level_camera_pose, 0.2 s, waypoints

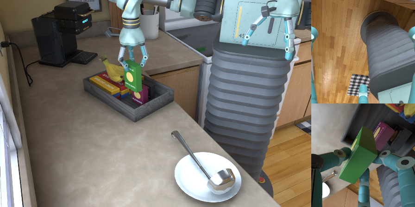R -84 460 979, 0 100 -1, 71 0 70, 30, tips 0 -29 147, 15 12 145, -16 12 145. L 357 316 822, 0 100 0, -94 0 33, 142, tips 0 82 147, 71 -41 147, -71 -41 147. Camera 669, 0 54 84, 100 0 0
R479615495500600499571500570030t500500500i500500500m500500500 L589579455500600500406500533142t500500500i500500500m500500500

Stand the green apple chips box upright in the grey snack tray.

R478620495500600499571500570015t500510496i495494497m503494498 L589579456500600500406500533142
